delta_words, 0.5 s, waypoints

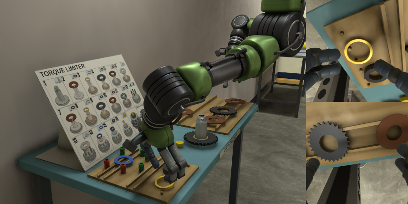R 331 258 1207, -1 100 0, 58 1 82, 115, tips 0 -67 145, 12 66 147, -12 66 147. L 26 351 613, 17 98 11, -55 0 83, 44, tips 0 32 130, 12 -30 130, -12 -30 131. Base. Camera 392, 0 28 96, 100 0 0

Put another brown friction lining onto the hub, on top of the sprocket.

R right 43 down 63 away 82 ccw 3 tipright 1 close 1t500500500i500500500m500500500 L away 1t500500500i500501500m500499500 B500500500
